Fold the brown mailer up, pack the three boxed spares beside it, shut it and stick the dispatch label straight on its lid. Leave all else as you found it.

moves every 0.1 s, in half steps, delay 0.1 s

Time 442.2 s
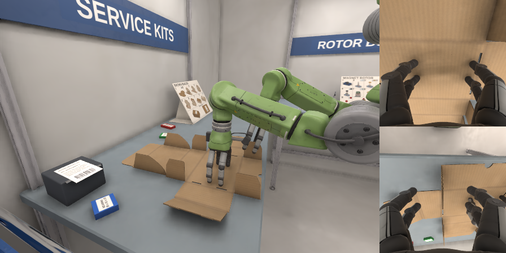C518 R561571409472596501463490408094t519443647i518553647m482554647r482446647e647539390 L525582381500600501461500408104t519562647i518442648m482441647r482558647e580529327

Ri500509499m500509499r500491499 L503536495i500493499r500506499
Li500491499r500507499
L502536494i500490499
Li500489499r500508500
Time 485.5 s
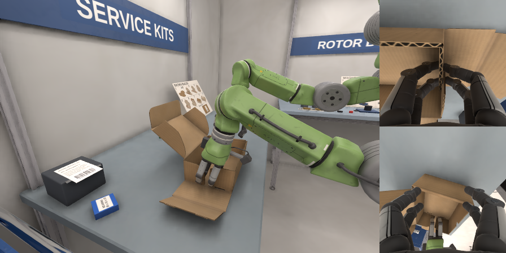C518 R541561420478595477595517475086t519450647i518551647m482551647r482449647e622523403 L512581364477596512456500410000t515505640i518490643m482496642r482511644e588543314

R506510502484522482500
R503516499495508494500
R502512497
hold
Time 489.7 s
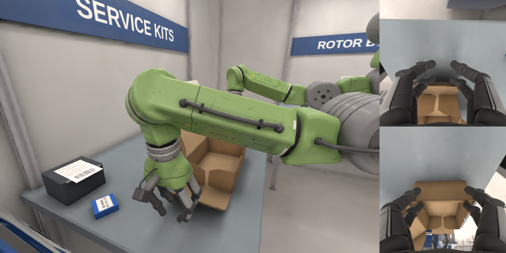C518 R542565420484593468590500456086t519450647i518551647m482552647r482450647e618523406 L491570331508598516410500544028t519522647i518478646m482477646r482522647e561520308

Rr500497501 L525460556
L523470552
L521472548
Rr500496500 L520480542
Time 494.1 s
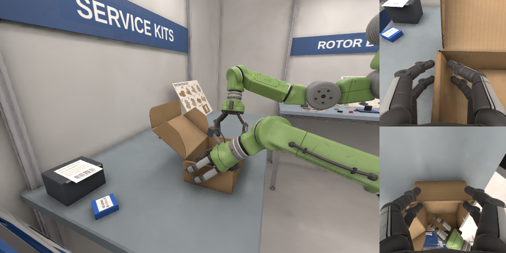C518 R542565420485593467590500457086t519450647i518551647m482551646r482449646e618523406 L503575370428560535544501590023t519515647i518476646m482477646r482525647e608544300

L491508496t500496499i500506499m500506499r500492498
L491508496497498501500t500487494i500520493m500520493r500478492
Rr500502501 L492508494497498501500t500478487i500532485m500532485r500466484
Lt500476486i500530484m500530484r500464482
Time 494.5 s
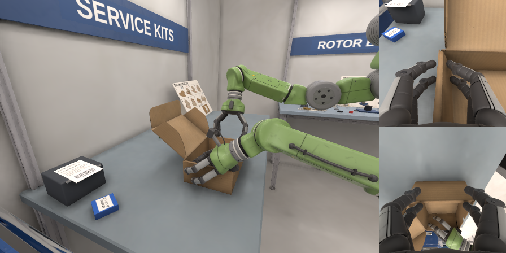C518 R542565420484593467590500456086t519450647i518551647m482551646r482448646e618523406 L503575370426559533542501591014t519512646i518482645m482483645r482522646e608545300

Li500527486m500526486
L495506494
Lm500525487r500472486
Rr500502501 Lr500477488
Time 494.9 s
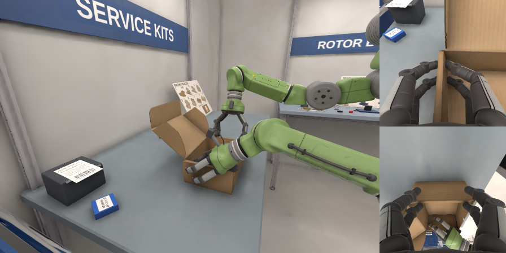C518 R542565420484593467590500457086t519450647i518551647m482551646r482449646e618523406 L502575370426559533542502591006t519509644i518487643m482488643r482513644e607545301

Lt499481489r500486493
Lt499486493i500517492m500517492r500493497
Rr500502501 L498504496504504501500t499489495i500513494m500513494r500497499
L498510496t500492496i500509496m500509496r500500501
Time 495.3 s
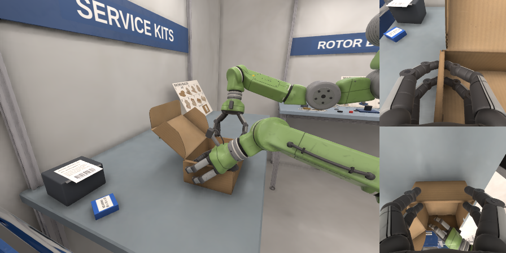C518 R542565420484593467590500457086t519450647i518551647m482551646r482449646e618523406 L502576369426560531541503591004t519508644i518488643m482489643r482508642e607544301

Rr500503501 L497520498503504499500t500493497i500507497m500507497r500502501
L497530498t500494497i500505498m500505498r500504501
L497538498t500495498i500504499m500504499r500504501
Rr500504501 L497544498i500503499m500503499r500497498
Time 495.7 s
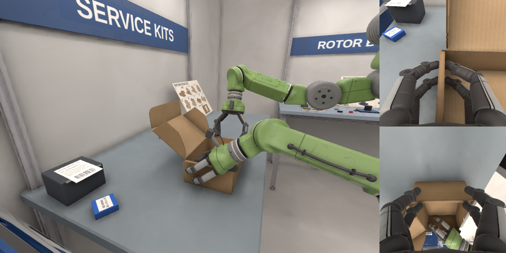C518 R542565420484593468590500457086t519450647i518551647m482550646r482448647e618523406 L502576369427559533542502591005t519509644i518488643m482488643r482511644e607545301

Rm500494502 L498546496t500496498i500502499m500502499r500496498
Rr500506501 L498544496i500502499m500502499r500497498
Rm500495502 Lt500496499r500500501
L495542497t499495499i500505499m500504499r500498500
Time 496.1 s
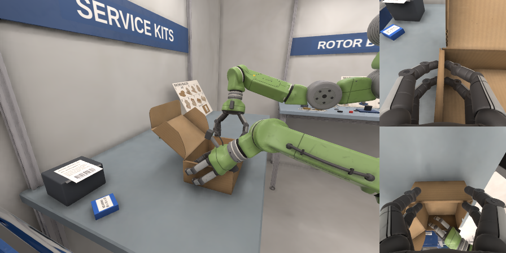C518 R542565420484593468590500456086t519450647i518551647m482549646r482447647e618523406 L502577370428561532542502591006t519509644i518486643m482487644r482510642e606544301

Rm500495502r500506501 Li500505499
Rm500496502r500507500 Lt500495499m500505499
hold
Rm500497502r500508500
R500522500t500496500i500503500m500500502r500504501 L495532497t500498499i500503499m500502499r500499500
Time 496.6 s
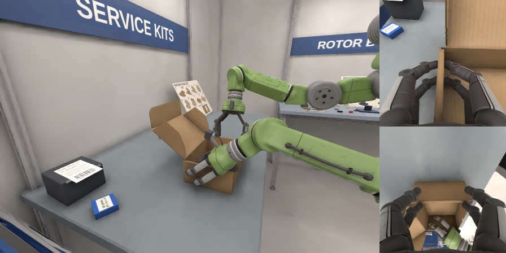C518 R542565420484593468590500456086t519450647i518551647m482549647r482448647e618523406 L503577370429562533543501590006t519508645i518486644m482486644r482509643e606544302

R500510500m500501502r500503501 L495520497t499500500i500501500m500500499r500501500
R501492506m500503502r500502501 L493510495t500501500i500499500m500499500
R503468509m500504501 L495502497t500502500i500498500m500498500r500502500
R505446521504496498500m500504500r500498500 L497494498t500502499i500497500m500498500r500502500
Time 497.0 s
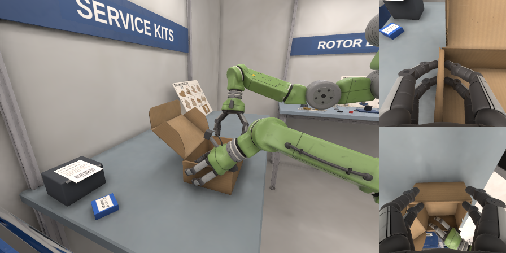C518 R543564421485594468590499456092t519446647i518554647m482551649r482450647e618522406 L502577369429563533543501590008t519509645i518485644m482485644r482510643e606544301

R506444541504492491500m500502498r500496499 L499486497t500503499i500497500m500497500r500503500
R499452558511488488500r500496499 L506462495502502501500t500512501i500490502m500490502r500511502
R488466567520484492500e476466517 L513430492496502488500t500518502i500484502m500483502r500518503e491472506
R471474560529488496500e461460515 L517410492496496473500t500522502i500479502m500479502r500523503e490478508
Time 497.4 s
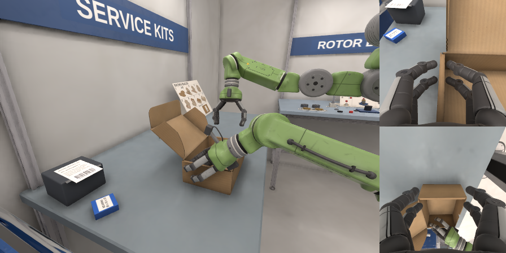C518 R542553431493596473592497462092t519446647i518554647m482553647r482447647e613512410 L502571369429562534543501590022t519517645i518479645m482479645r482517644e607544301

R449478543538496502500 L518400495506486463500t500521501i500478501m500478501r500523502
R441494530536504500500 L515406496514474451500t500519500i500479501m500479501r500522501
R448520527526514491500 L507420493518462445500t500518500i500480500m500480500r500520500
R464530524513516487500 L495438489518450442500t500514500i500485500m500485500r500515500
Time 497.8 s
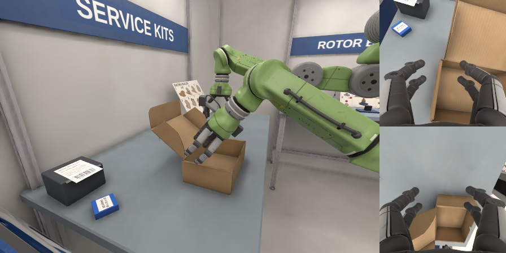C518 R532551441495600496593503463092t519446647i518554647m482554647r482446647e604506411 L506552367446578530529484594074t519543647i518453647m482453647r482544647e599537307

R484518513 L481450485517440444500i500493499m500493499r500508499
L470460480517432446500i500499500m500499500
R504500498502500501500 L462470474514424451500i500502500m500502500r500501500
R505500496 L451482469510418456500
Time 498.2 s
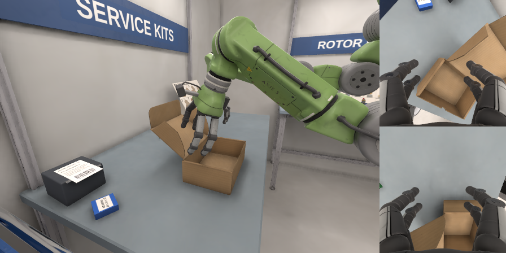C518 R529554444500600500591500458092t519446647i518554647m482554647r482446647e598505413 L501543364468592522475469592095t519554647i518444647m482444647r482555646e582525315

L437494464509414462500
L424504463506410470500
L418514461504408473500
Re496502502 L413522460503406478500e421462506
